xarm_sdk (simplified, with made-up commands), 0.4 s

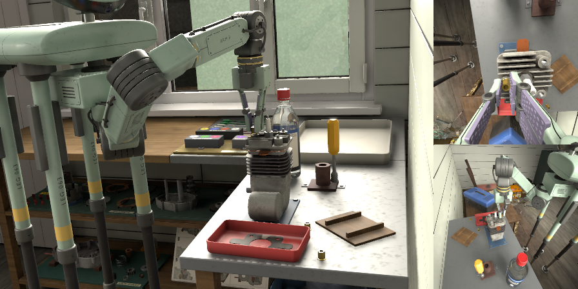R 509 204 233, 0 -1 -100, 95 33 0, 12. Base. Camera 1313 -813 536, -65 71 -26, 75 66 -8
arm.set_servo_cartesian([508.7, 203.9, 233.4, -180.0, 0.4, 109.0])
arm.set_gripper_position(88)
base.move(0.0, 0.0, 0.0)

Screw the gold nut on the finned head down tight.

arm.set_servo_cartesian([507.1, 203.5, 233.7, -180.0, -0.1, 149.8])
arm.set_gripper_position(194)
base.move(-0.1, 0.0, 0.0)
